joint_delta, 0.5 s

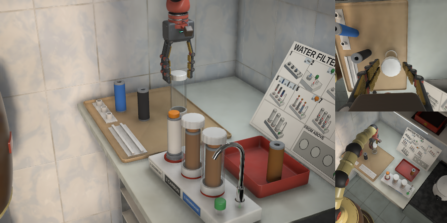R joints -30 59 26 42 0 53 -69, 710 391 954, 0 0 -100, 99 16 0, 70. Torso joints 426. Base. Camera 329 -956 1471, 22 88 -42, 97 -25 -1

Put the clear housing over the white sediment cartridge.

R500500500500497499502460 B500500500
